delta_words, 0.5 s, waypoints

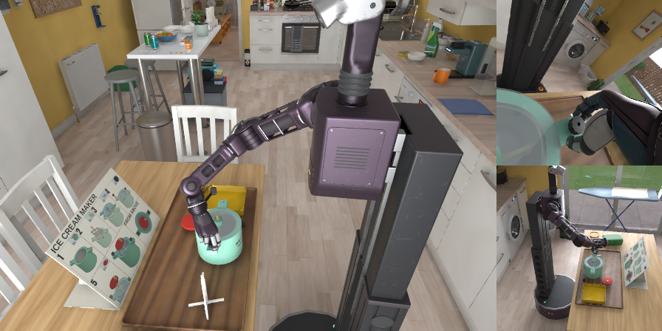R -137 802 738, -1 100 0, 54 0 -84, 30, tips 11 18 104, 21 61 106, 5 60 105, -8 35 47, -18 35 43. Base. Camera 956, -1 56 83, 100 2 0

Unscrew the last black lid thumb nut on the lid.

R right 2 cw 59 tipright 1 open 6t501497500i499503499m500503499r500499507l500498506 B500500500
